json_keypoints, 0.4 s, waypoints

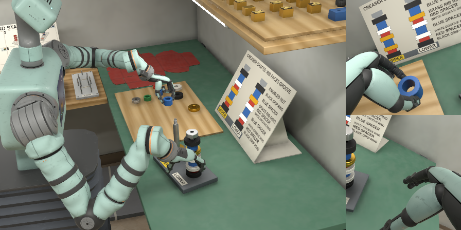R 440 -220 967, 0 34 -94, 100 0 0, 81, tips 13 -10 103, 18 89 104, 3 90 105. L 452 225 977, 14 -34 -93, -92 -39 0, 20, tips 13 -16 104, 13 -58 106, 6 -38 53. Base. Camera 293 -1304 1765, 10 87 -49, 99 -15 -6
{"right": {"points": [440.4, -261.3, 1079.6, 390.2, -219.9, 967.0, 490.8, -220.3, 966.8], "thumb": [12.6, -10.3, 103.3], "index": [17.8, 89.0, 104.3], "middle": [3.4, 89.6, 105.3]}, "left": {"points": [434.6, 266.1, 1088.1, 433.7, 217.7, 976.5, 470.2, 233.0, 976.6], "thumb": [12.6, -15.7, 104.1], "index": [12.9, -58.3, 105.5], "middle": [5.7, -37.6, 52.9]}, "base": [0.0, 0.0, 0.000]}

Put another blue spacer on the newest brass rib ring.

{"right": {"points": [440.3, -262.2, 1079.4, 390.1, -220.7, 966.8, 490.7, -221.1, 966.6]}, "left": {"points": [436.2, 142.5, 1131.5, 434.6, 96.1, 1020.2, 458.5, 102.0, 1020.0], "thumb": [13.4, -29.1, 101.6], "index": [14.6, -44.4, 102.0]}}
